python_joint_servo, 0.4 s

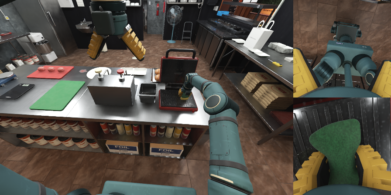R joints 11 68 15 43 -38 58 9, 782 -254 77, 24 -1 -97, -2 -100 0, 35. L joints -32 4 5 82 -17 106 34, 379 104 546, 0 0 -100, 0 -100 0, 87. Torso joints 170. Camera 92 6 673, 73 5 -68, 7 -100 0
right.servo_j([0.189, 1.183, 0.255, 0.751, -0.662, 1.005, 0.153])
right.gripper.move(0.035)
left.servo_j([-0.551, 0.073, 0.089, 1.429, -0.296, 1.843, 0.590])
left.gripper.move(0.087)
torso.move(0.170)

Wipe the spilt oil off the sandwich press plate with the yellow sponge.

right.servo_j([0.083, 1.168, 0.212, 0.866, -0.676, 0.956, 0.305])
right.gripper.move(0.029)
left.servo_j([-0.551, 0.075, 0.089, 1.427, -0.297, 1.844, 0.590])
